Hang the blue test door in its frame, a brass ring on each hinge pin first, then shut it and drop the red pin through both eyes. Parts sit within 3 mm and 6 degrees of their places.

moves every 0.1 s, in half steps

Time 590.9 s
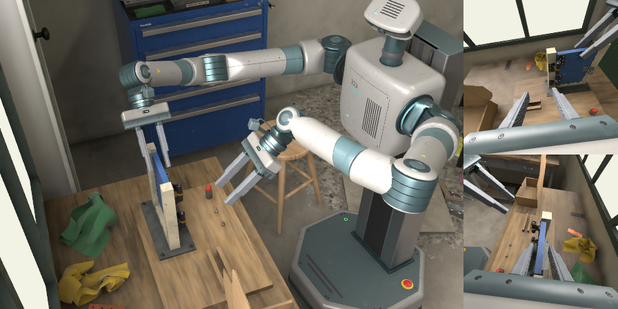C542 R444757528524575439407500464040e479741629 L488760504432568474464500593061e593709460

R510430531498514501500e492480525
R541436507498526501500
R569444488498534501503
R587472491498538501500
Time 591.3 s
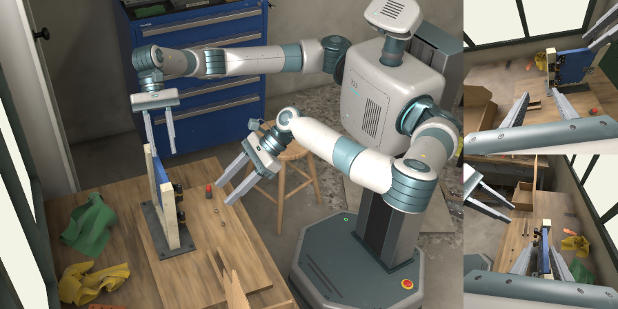C542 R450747529514575435402499478043e478739635 L488760504432568474464500593061e593709460

R593502502497540500500
R583542526497542500500
R572570547496544498500
R556590562497546497500
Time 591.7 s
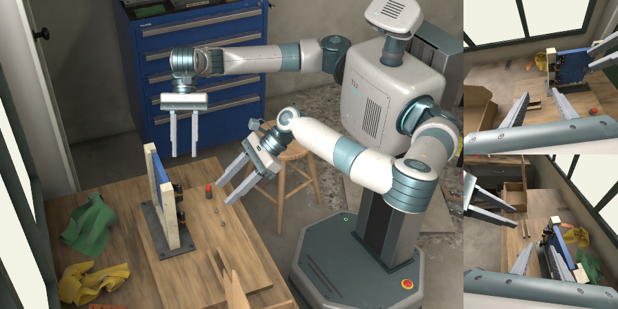C542 R463754533497574433400498503043e476746648 L488760504432568474465500593061e593709460

R546596569497548497500
R537598571497548500500
R533598569497548500500
R533596566497548500500
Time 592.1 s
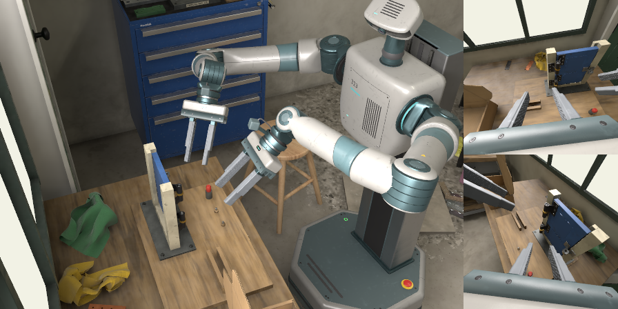C542 R469770544479573435405499530043e477756663 L488760504432568474464500593061e593709460

R533594564499548498500
R537594558499548498500
R537592553499548498500
R536584543497544500500
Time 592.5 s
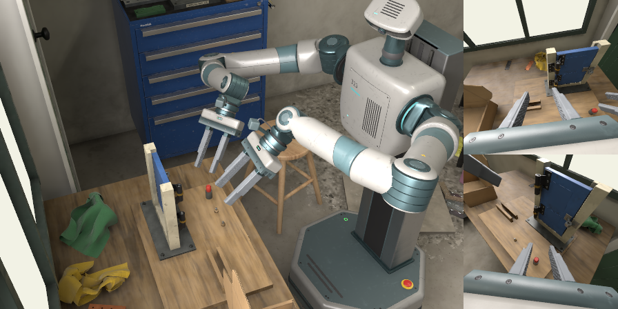C542 R474785554462573442416500554043e479765669 L488760504432568474464500593061e593709460

R533574530497540500500
R523560517498532501500
R514544507500524500500
R506526500
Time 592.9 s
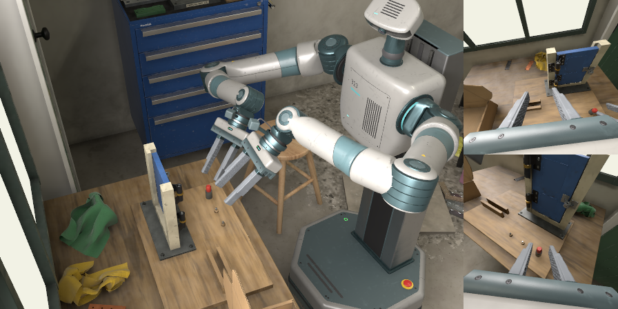C542 R477795556453572449427500568043e481774666 L488760504432568474464500593061e593709460

hold
hold
hold
R501498502
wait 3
R500500500
hold
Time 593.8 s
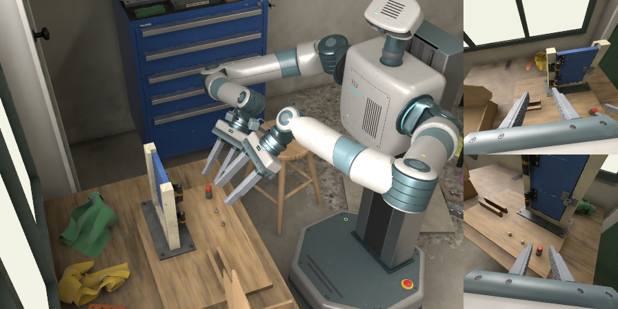C542 R477796556452572450428500569043e481775665 L488760504432568474464500593061e593709460

hold
hold
hold
R499508496500502500497
R494520490
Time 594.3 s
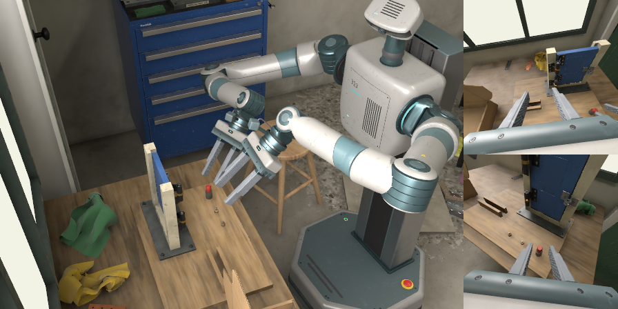C542 R477797556452572450428500569041e481775665 L488760504432568474464500593061e593709460

R491532487500500500495
R491536487
R494534490
R496528493
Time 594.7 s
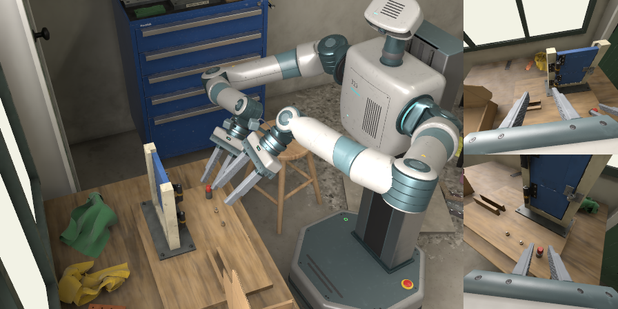C542 R475802554452572450428500569036e482779664 L488760504432568474464500593061e593709460

R497518497
hold
hold
R503498500500500500494
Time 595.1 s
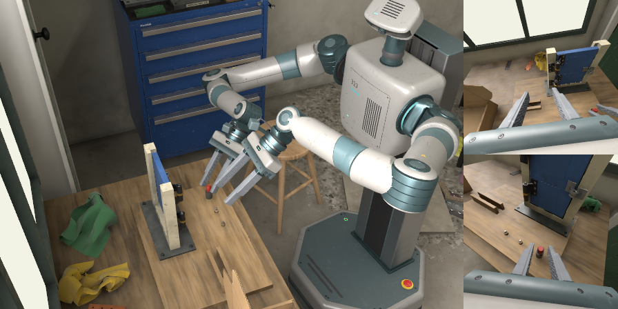C542 R475805553452572450428500569036e483780664 L488760504432568474464500593061e593709460

hold
hold
hold
R501498502500500500496
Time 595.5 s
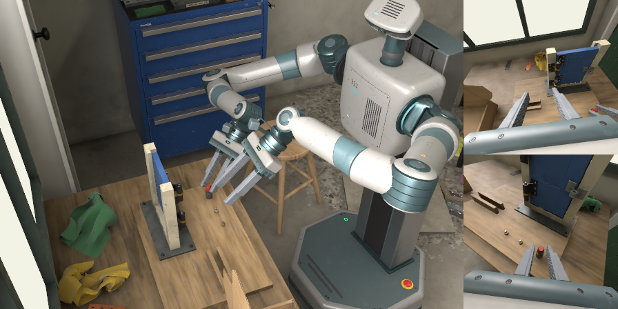C542 R475805553452572450428500569030e483780664 L488760504432568474464500593061e593709460

hold
R501498502500500500474
hold
hold
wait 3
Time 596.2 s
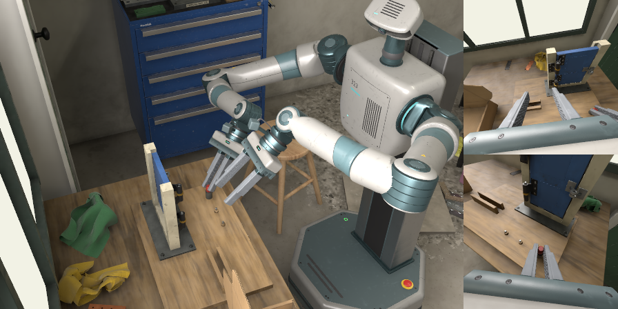C542 R475805553452572450428500569015e483780664 L488760504432568474464500593061e593709460

R503484500
R503470500
R503458500
R500452500498502501500
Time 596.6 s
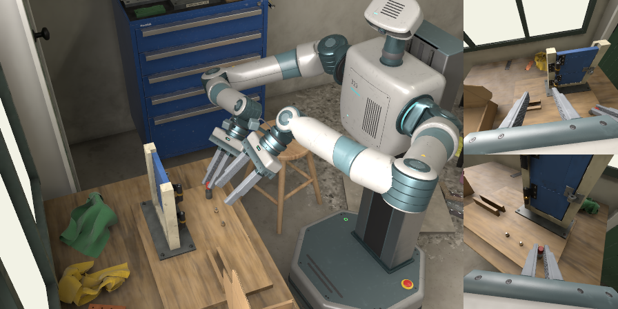C542 R475801553452572450428500569015e482778663 L488760504432568474464500593061e593709460

R494446500498506501500
R483436496500510500500
R461422488500516500500
R439410481500524500500
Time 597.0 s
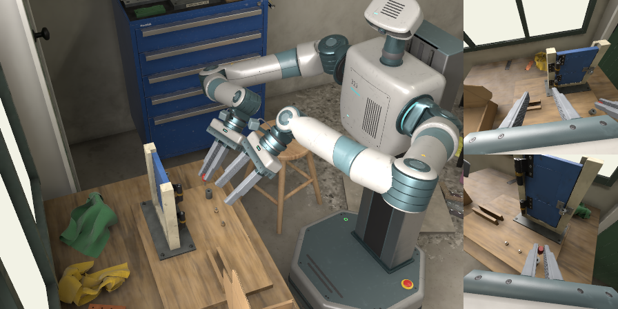C542 R471790552449572453432500574015e480773660 L488760504432568474464500593061e593709460

R424400476500528500500
R417396474501530502500
R417398474501530502500
R420410477500528503500
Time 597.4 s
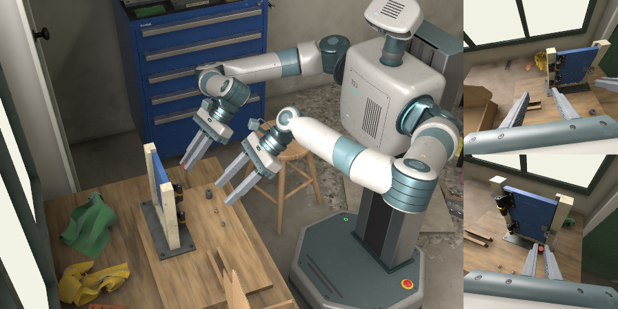C542 R457774548442573462445500584015e478762649 L488760504432568474464500593061e593709460

R426432479498524501500
R435456482498518501500
R449480483498514501500
R460496487498510501500
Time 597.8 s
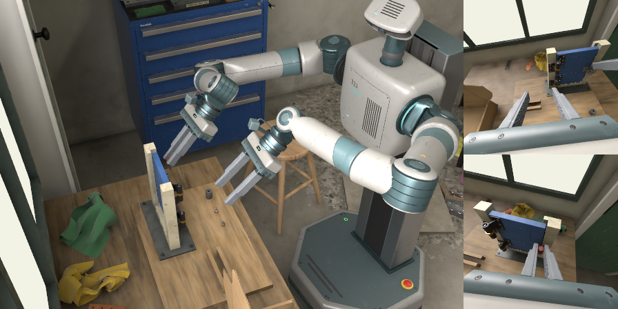C542 R447768544439572468454500589015e478756642 L488760504432568474464500593061e593709460

R477502491
hold
hold
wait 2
R501498502
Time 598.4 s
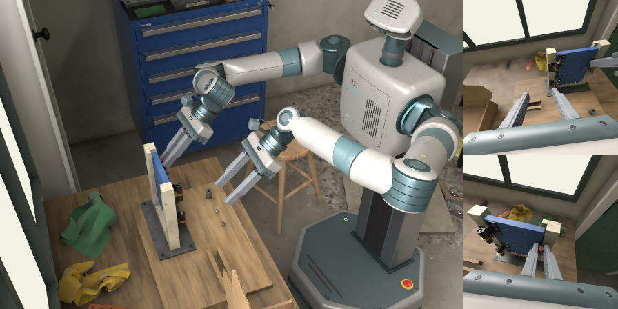C542 R445768543438572469456500590015e478756640 L488760504432568474464500593061e593709460

hold
R501502502
R501506502
R501510502
R501512502
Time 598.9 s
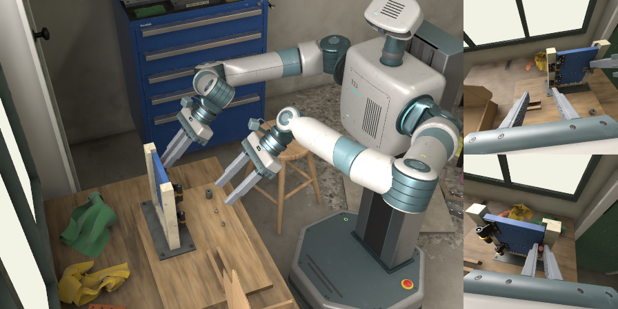C542 R444769543438572469456500590015e478756640 L488760504432568474464500593061e593709460

R503512503
R503512503
R501510502
R503510500
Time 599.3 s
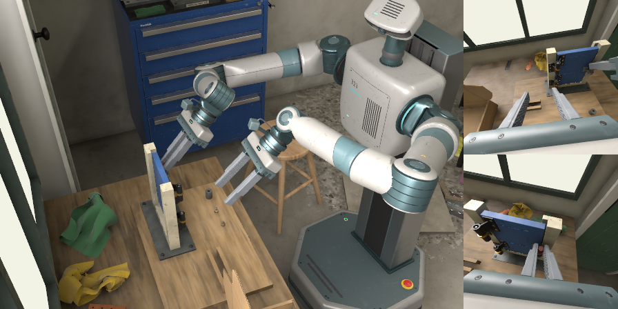C542 R444772543438572469456500590015e478758641 L488760504432568474464500593061e593709460

R503510500
R503512500
R501512502
R501512502
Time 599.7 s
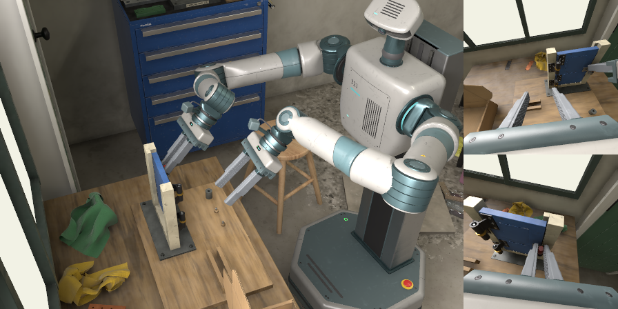C542 R445774543438572469456500590015e478759641 L488760504432568474464500593061e593709460

R501512502
R501510502
R501506502
hold
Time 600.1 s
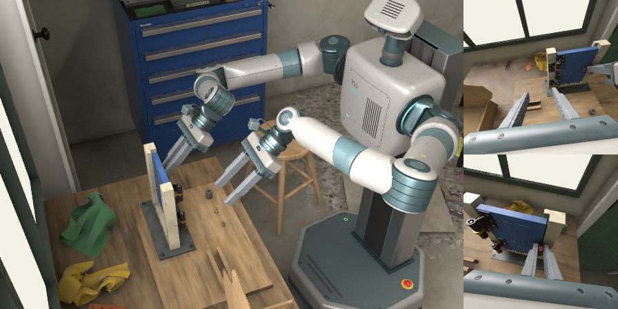C542 R444776543438572469456500590015e478760642 L488760504432568474464500593061e593709460

hold
R503498503
hold
hold
R501498502500502500515
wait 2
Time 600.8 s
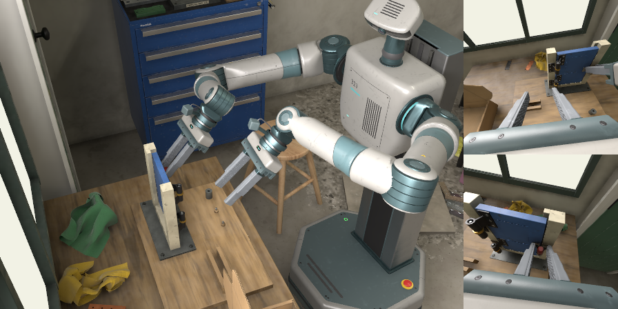C542 R445776543438572470456500590030e478760641 L488760504432568474464500593061e593709460

hold
R510496505e498492504
R523492512e496484511
R541484520500498500511e494474518
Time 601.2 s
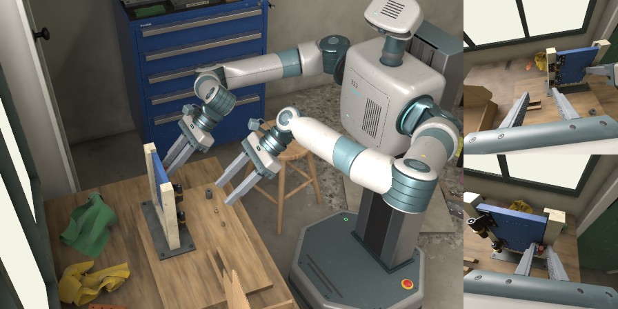C542 R446776544438572470457500590030e478759642 L488760504432568474464500593061e593709460

R560474530e494462521
R570464535500500500523e492438525 L501496502
R574456537e492422528
R565458533500500500505e494422524
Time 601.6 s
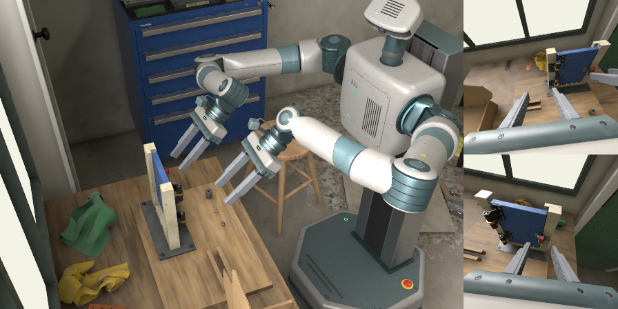C542 R455771549437571469456500590055e477751646 L488760504432568474464500593061e593709460

R553462525e497430521
R537474518502500499500e499448511
Re500470506
hold
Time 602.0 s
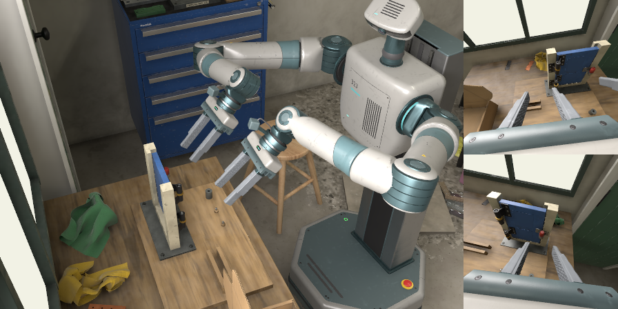C542 R462766552437571469456500590060e476741649 L488760503432568474464500593061e593709460

R504498502
hold
hold
hold
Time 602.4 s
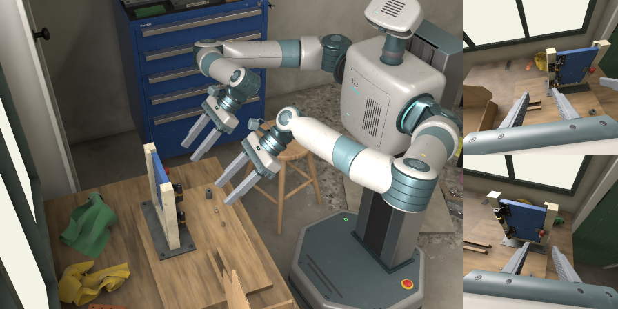C542 R462766552438572470456500590060e476740649 L488760504432568474464500593061e593708460

hold
hold
R503496503
hold
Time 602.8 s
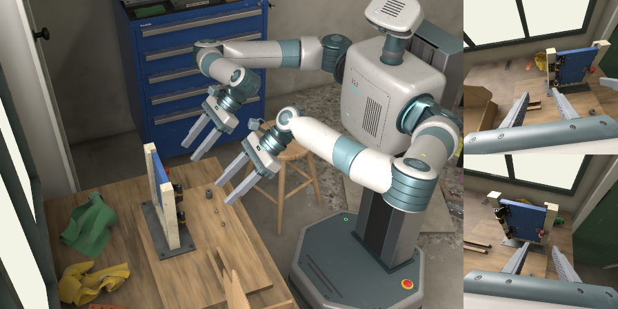C542 R463766552438572470456500590060e476740649 L488760504432568474464500593061e593708460

hold
hold
hold
hold
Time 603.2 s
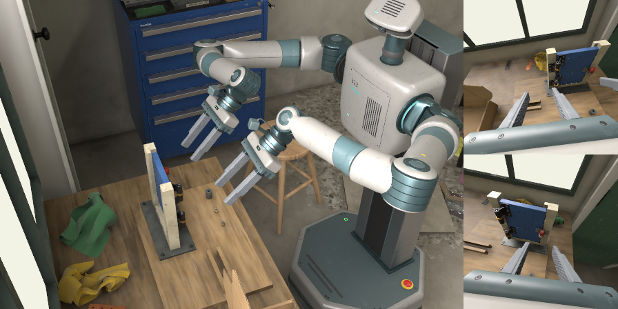C542 R463766552438572470456500590060e476740649 L488760504432568474464500593061e593708460

done
